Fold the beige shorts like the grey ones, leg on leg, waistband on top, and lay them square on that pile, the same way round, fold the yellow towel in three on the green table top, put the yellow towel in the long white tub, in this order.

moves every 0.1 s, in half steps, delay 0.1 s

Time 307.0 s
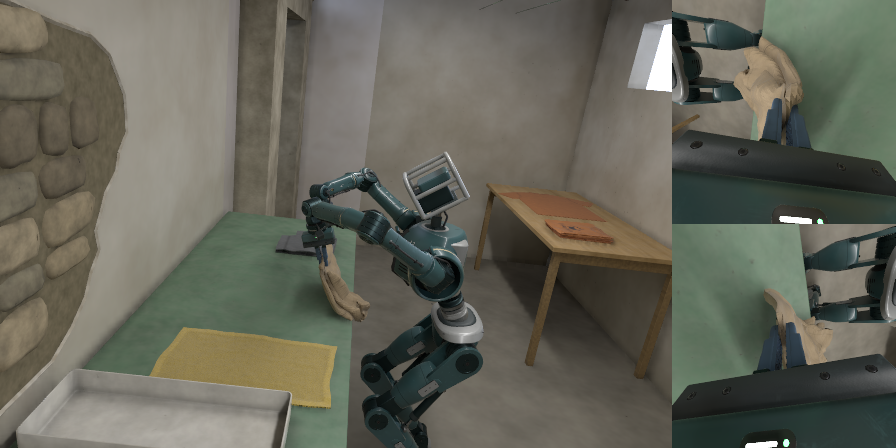C518 R507674708528596498596472492007e542617766 L503673655527596497404528509007e533615597

R470520503499500502500 L470520503
R470522503 L470520503
R467524504e487508487 L468524502
R466526503 L466526503501500503500
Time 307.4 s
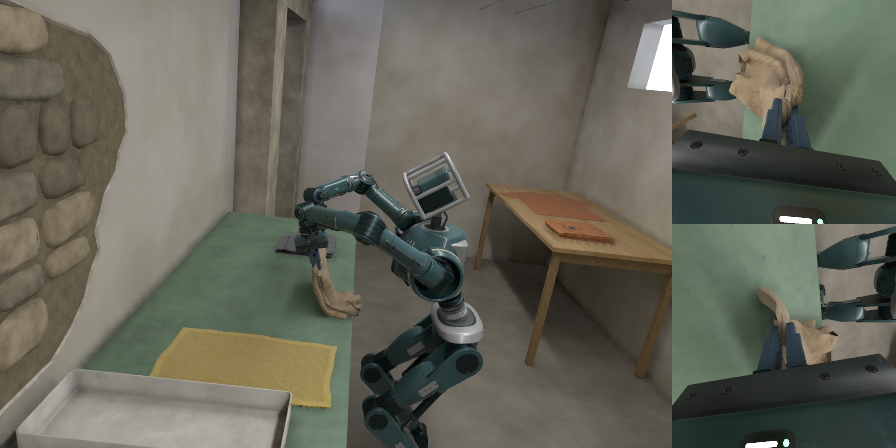C518 R501678709527596497596473491007e539620764 L496678656528596498404528508007e531617600

R464528502 L464528502
R463530503501500503500 L464528502
R463530503 L463530503
R463530503 L461530502499500502500
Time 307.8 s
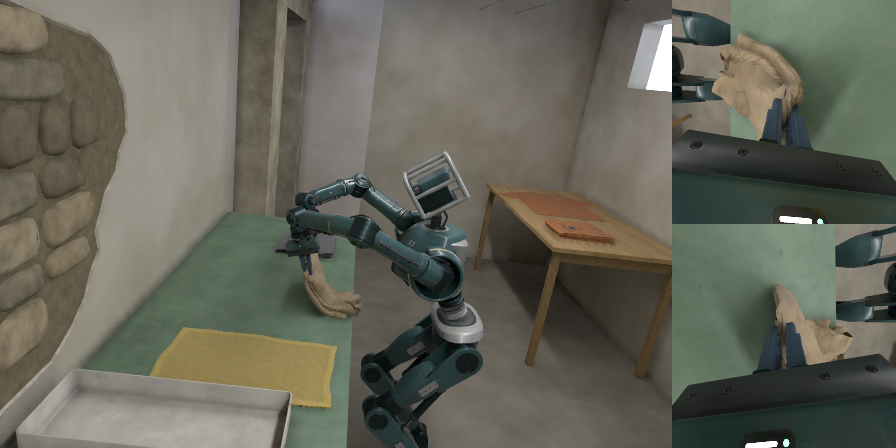C518 R494684710526596498596474492007e535623760 L489684656527596498404527509007e527622604

R463530503 L461532502
R463532503 L464532502
R463532503501500503500 L464532502
R464532502 L464532502
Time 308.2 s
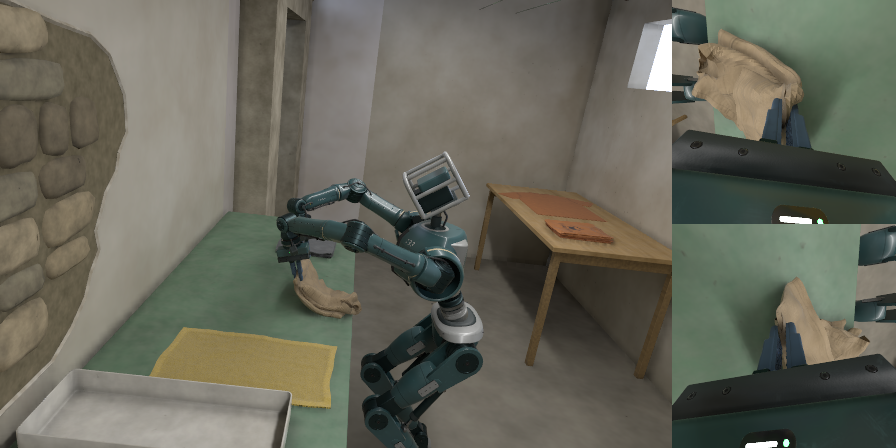C518 R486691711526597498596474491007e531628757 L481691657526597497404526508007e523628609

R466532503 L466532503501500503500
R466534503 L466532503
R467532504 L467532501
R470532503499502502500 L468532502
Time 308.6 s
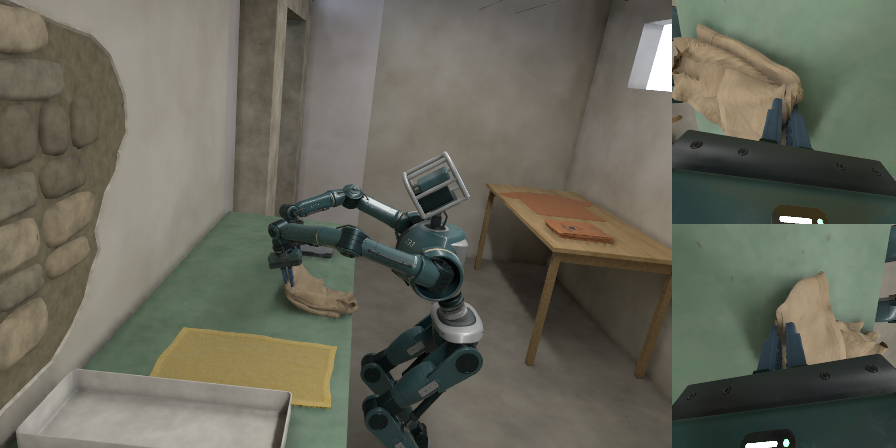C518 R478698711525597498596475492007e527634752 L473697657525597498404525509007e520634615

R470530503 L471530501
R473528502 L475528503
R476526502 L476526502
R478526501 L477524500
